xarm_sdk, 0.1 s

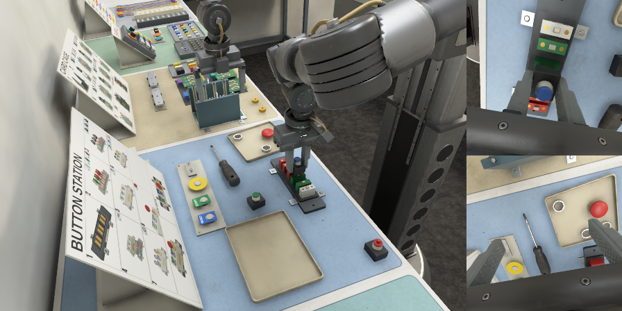R 467 -197 171, 0 0 -100, -100 7 0, 110. L 373 66 63, 0 0 -100, 100 -7 0, 29. Base. Camera 723 616 617, -25 -74 -62, -92 37 -8
right.set_servo_cartesian([467.1, -196.5, 171.1, -180.0, -0.1, -93.9])
right.set_gripper_position(850)
left.set_servo_cartesian([373.0, 65.6, 63.4, -179.9, 0.3, 86.0])
left.set_gripper_position(227)
base.move(0.0, 0.0, 0.0)

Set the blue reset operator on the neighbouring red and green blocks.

right.set_servo_cartesian([467.3, -196.1, 171.4, -180.0, -0.1, -93.9])
left.set_servo_cartesian([373.3, 65.6, 59.6, -179.9, 0.3, 86.0])
left.set_gripper_position(160)
